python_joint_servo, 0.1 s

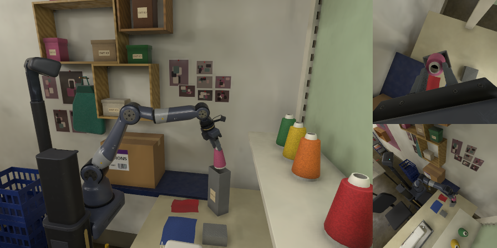R joints 78 39 44 11 74 -27, 231 -609 389, 26 -34 -90, -79 -62 0, 36. Torso joints 527. Camera -844 -664 807, 95 19 -26, 20 -98 0
arm.servo_j([1.361, 0.687, 0.765, 0.193, 1.293, -0.470])
arm.gripper.move(0.036)
torso.move(0.527)

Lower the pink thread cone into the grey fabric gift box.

arm.servo_j([1.361, 0.682, 0.781, 0.194, 1.274, -0.473])
arm.gripper.move(0.026)
